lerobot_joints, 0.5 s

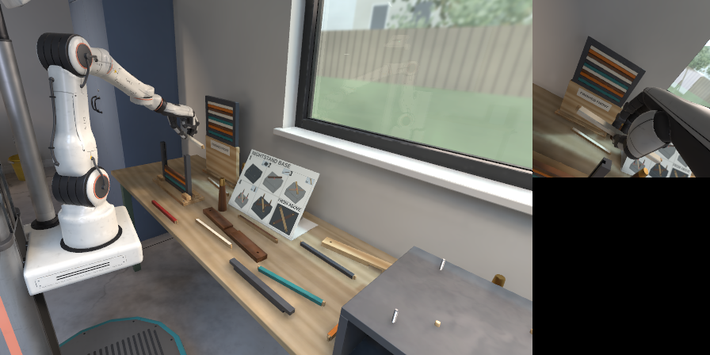R joints -53 0 116 -76 41 84, 516 412 1098, 29 16 -94, 95 9 30, 7, tips 21 53 176, 34 81 177, 8 82 177, -15 61 79, -31 59 72. Torso joints 499. Base. Camera 71 -948 1461, 52 77 -38, 84 -54 5
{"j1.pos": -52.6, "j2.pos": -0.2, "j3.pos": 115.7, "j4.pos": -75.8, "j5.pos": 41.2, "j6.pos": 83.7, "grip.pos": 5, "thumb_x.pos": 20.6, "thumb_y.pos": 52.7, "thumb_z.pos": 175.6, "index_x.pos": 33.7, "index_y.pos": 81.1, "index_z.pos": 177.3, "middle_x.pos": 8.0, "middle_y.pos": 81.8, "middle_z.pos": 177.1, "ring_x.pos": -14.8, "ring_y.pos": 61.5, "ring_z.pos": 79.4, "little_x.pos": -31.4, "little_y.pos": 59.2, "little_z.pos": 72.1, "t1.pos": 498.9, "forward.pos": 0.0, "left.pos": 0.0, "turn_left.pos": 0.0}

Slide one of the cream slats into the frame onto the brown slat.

{"j1.pos": -65.2, "j2.pos": 15.7, "j3.pos": 103.9, "j4.pos": -86.5, "j5.pos": 56.0, "j6.pos": 87.8, "grip.pos": 0, "thumb_x.pos": 21.5, "thumb_y.pos": 78.7, "thumb_z.pos": 165.6, "index_x.pos": 30.8, "index_y.pos": 67.7, "index_z.pos": 172.5, "middle_x.pos": 8.0, "middle_y.pos": 68.9, "middle_z.pos": 171.1, "ring_x.pos": -15.1, "ring_y.pos": 61.9, "ring_z.pos": 79.0, "little_x.pos": -30.3, "little_y.pos": 59.1, "little_z.pos": 72.8, "t1.pos": 498.9, "forward.pos": 0.1, "left.pos": 0.1, "turn_left.pos": 0.0}
